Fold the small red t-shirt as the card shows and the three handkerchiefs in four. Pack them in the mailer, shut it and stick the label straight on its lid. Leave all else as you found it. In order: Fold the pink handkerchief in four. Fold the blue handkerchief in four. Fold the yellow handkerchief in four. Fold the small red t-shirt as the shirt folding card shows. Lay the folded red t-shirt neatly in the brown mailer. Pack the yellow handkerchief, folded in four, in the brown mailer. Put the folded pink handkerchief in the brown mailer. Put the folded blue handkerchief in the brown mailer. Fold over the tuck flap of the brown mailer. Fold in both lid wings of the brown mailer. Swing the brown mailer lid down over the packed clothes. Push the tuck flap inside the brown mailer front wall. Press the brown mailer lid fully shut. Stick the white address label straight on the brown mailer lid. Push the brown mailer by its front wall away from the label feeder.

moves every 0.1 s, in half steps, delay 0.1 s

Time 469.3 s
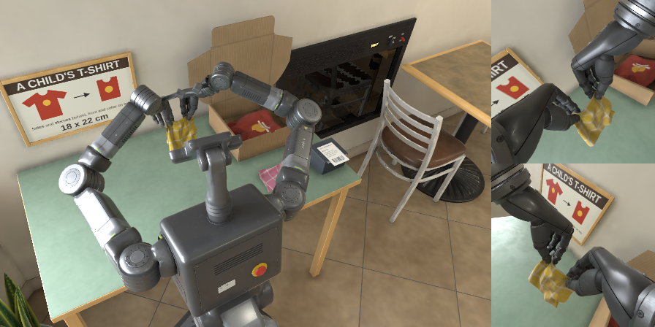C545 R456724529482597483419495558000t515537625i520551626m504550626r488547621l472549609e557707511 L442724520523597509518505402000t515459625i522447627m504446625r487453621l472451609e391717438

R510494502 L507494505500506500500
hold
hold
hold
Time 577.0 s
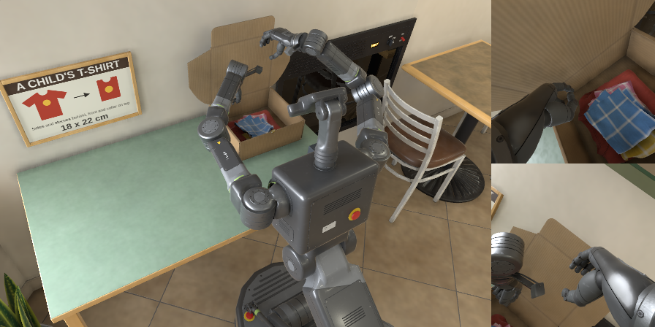C545 R525690595458582538443443560046t515517624i521577626m504577626r487578621l472579610e621712564 L498757585518595475546470416000t533422594i529390621m505460564r490463558l478463555e484719500

R466454513507506502500t500498500m500502500r500502500l500502500 L494518502e514498507
R469458513507506502500i500501500 L493520501e504502505
R471462512505506503500t500498500i500502500 L494518502e504504502
R472466514505506503500m500501500 L496518501e504506502
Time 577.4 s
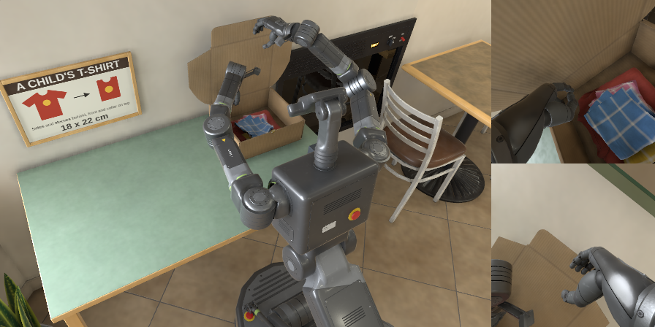C545 R518681598459580543447440560049t515515625i521579626m504579626r487579621l472581610e613707563 L497762586518595474547469417000t533422594i529390621m505460564r490463558l478463555e486719500

R474468512505506503500r500501500l500501500 L499518498e501506502
R475474511505504503500 L497520497e500508500
R477476510504504502500t500499500m500501500r500501500 L496518498
R479478510506504500500 L497516497
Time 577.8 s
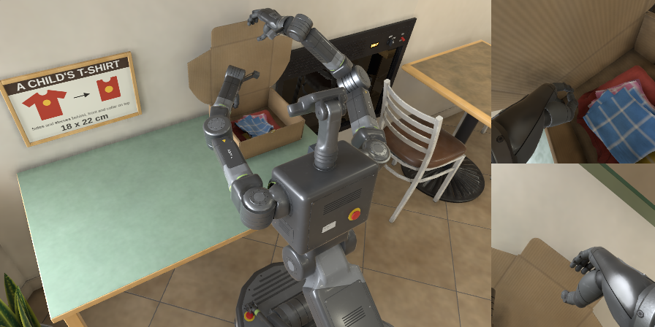C545 R513675602459578547450437560051t515514625i521580626m504580626r487580621l472582610e606703562 L496766586518595474546469417000t533422594i529390621m505460564r490463558l478463555e485720500

R482484507504502502500 L499514496
R490490504 L499508496
hold
hold
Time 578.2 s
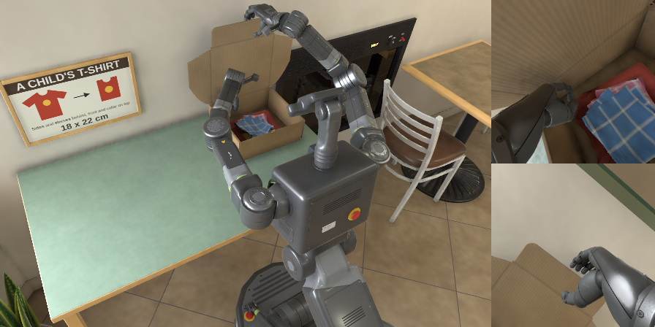C545 R511673604459577549451436559052t515513625i521580626m504580626r487581621l472582610e604702561 L496769586518595474547469417000t533422594i529390621m505460564r490463558l478463555e485722500

hold
hold
L500502497
L502506499
L502508499
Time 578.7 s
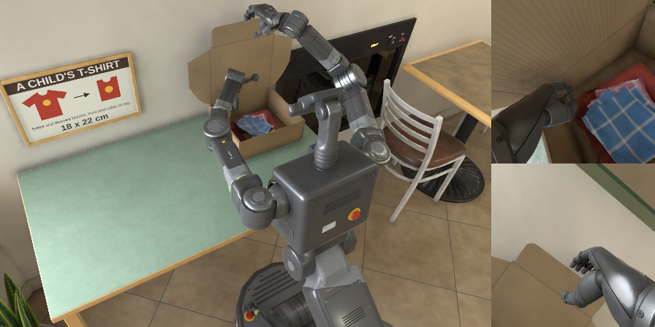C545 R511673603459577549451436559052t515513625i521580626m504580626r487581621l472582610e604702561 L496769586518595474547469417000t533422594i529390621m505460564r490463558l478463555e485722500

L502508499
L503510497
L503510497
L502510499
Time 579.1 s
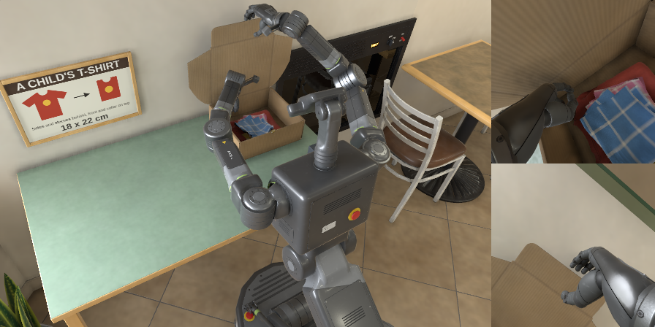C545 R511673604459577549451436559052t515513625i521580626m504580626r487581621l472582610e604702561 L497772587518595474547469417000t533422594i529390621m505460564r490463558l478463555e486724500

L502508499
L500508497
L502508496
L500510497
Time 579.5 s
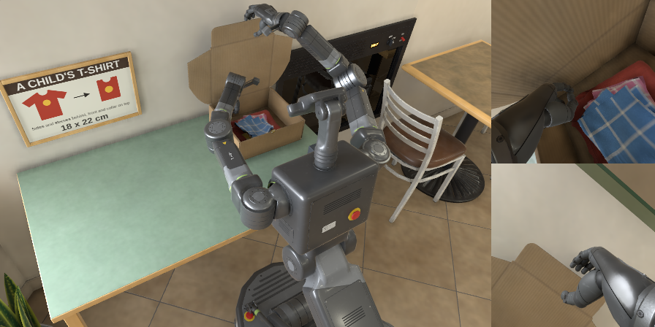C545 R511673604459577549451436559052t515513625i521580626m504580626r487581621l472582610e604702561 L497774587518595474547469417000t533422594i529390621m505460564r490463558l478463555e486725501

L500510497
L500510497
L502508496
L500508494
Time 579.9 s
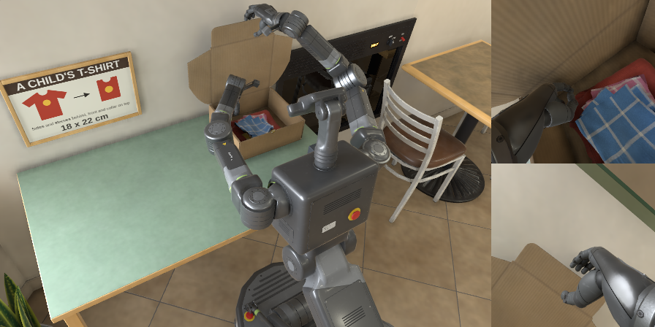C545 R511673604459577549451436559052t515513625i521580626m504580626r487581621l472582610e604702561 L497777587518595474547469417000t533422594i529390621m505460564r490463558l478463555e486726501

L499508496
L499508496
L502510496
L502510496
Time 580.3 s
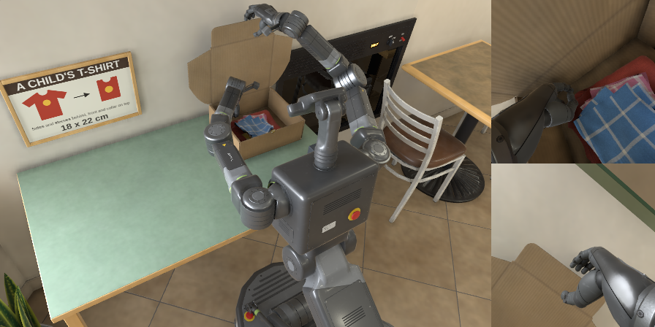C545 R511673603459577549451436559052t515513625i521580626m504580626r487581621l472582610e604702561 L497779587518595474547469417000t533422594i529390621m505460564r490463558l478463555e486728500

L500510494
L500506494
hold
hold
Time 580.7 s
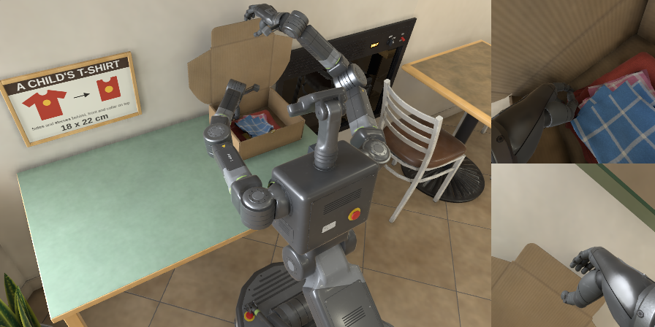C545 R511673603459577549451436559052t515513625i521580626m504580626r487581621l472582610e604702561 L498781587518595474546469417000t533422594i529390621m505460564r490463558l478463555e485729500

hold
L500498494
L504498489
L507498486
L507496486
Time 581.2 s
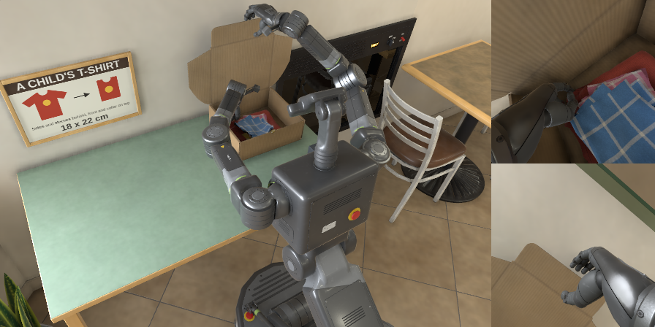C545 R511673604459577549451436559052t515513625i521580626m504580626r487581621l472582610e604702561 L498781585518595475547469417000t533422594i529390621m505460564r490463558l478463555e483729499

L505498488
L504498486
L505498488
L507498486
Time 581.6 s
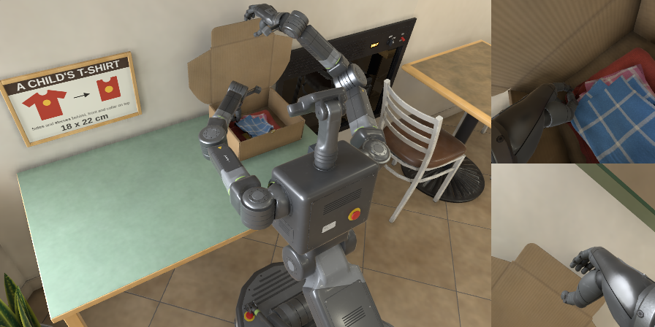C545 R511673603459577549451436559052t515513625i521580626m504580626r487581621l472582610e604702561 L500781583518595475547469417000t533422594i529390621m505460564r490463558l478463555e481730498

L507498486
L505498488
hold
hold
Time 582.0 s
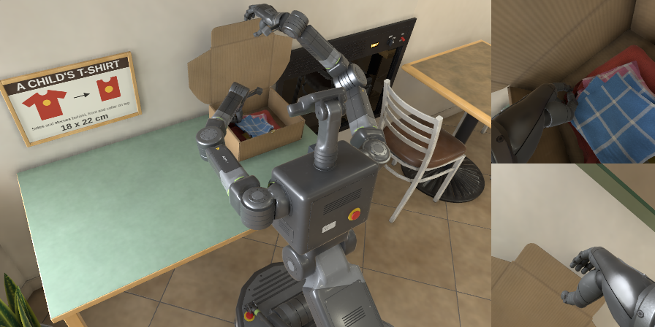C545 R511673603459577549451436559052t515513625i521580626m504580626r487581621l472582610e604702561 L501781582518595475547469417000t533422594i529390621m505460564r490463558l478463555e479730497

hold
L498482501502502499500
L497466505e507478505
R499496496 L495454504
L497448500
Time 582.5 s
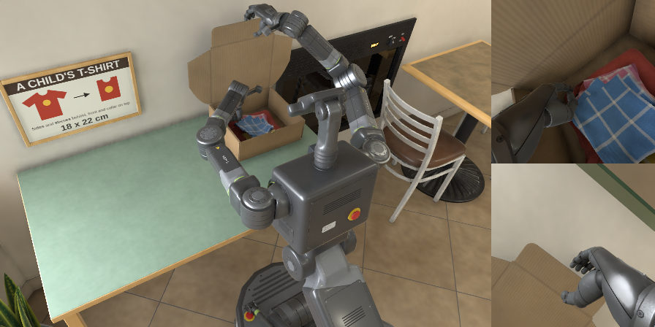C545 R511673604459577549451436559052t515513625i521580626m504580626r487581621l472582610e604702561 L500777583518595475546469417000t533422594i529390621m505460564r490463558l478463555e480726498

L499444498
L497444497
L496450495
L496460495
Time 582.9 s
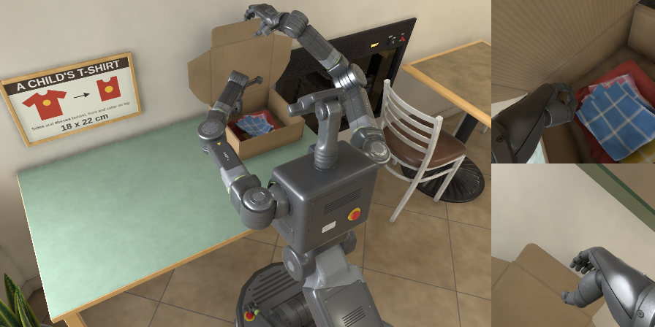C545 R511673603459577549451436559052t515513625i521580626m504580626r487581621l472582610e604702561 L500766583518595475546469417000t533422594i529390621m505460564r490463558l478463555e480721498

L499476496
L500490497
hold
hold
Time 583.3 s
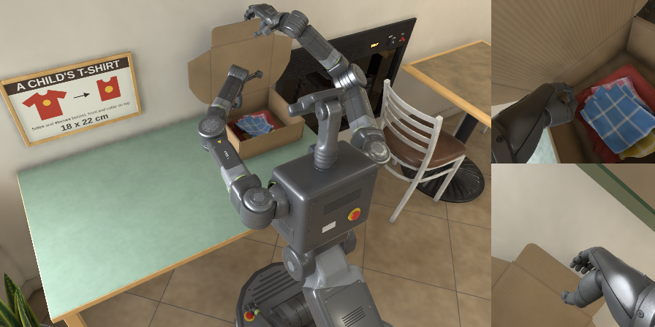C545 R511673604459577549451436559052t515513625i521580626m504580626r487581621l472582610e603702561 L500762583518595475546469417000t533422594i529390621m505460564r490463558l478463555e481719498

hold
Lt499506508i499501501m500501504r500500501
Lt497526523i496503502m500499525r500504512l501502503
Lt491563531i494506503m499474552r499493543l501502527
Lt486571522i494504502m499441554r497458561l498479550
Lt487557507i496504502m499444533r499430546l491442545
